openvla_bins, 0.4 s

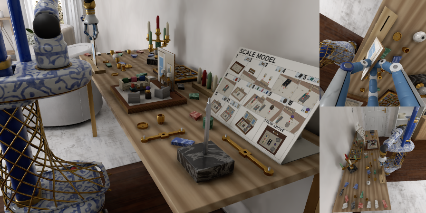R -439 -451 1705, 0 91 40, 92 -16 35, 3, tips 0 -12 145, 6 5 144, -6 5 144. Base. Camera 1231, 0 -92 -40

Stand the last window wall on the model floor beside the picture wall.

128 126 127 128 128 128 50 128 136 122 118 123 117 138 123 116 128 128 128
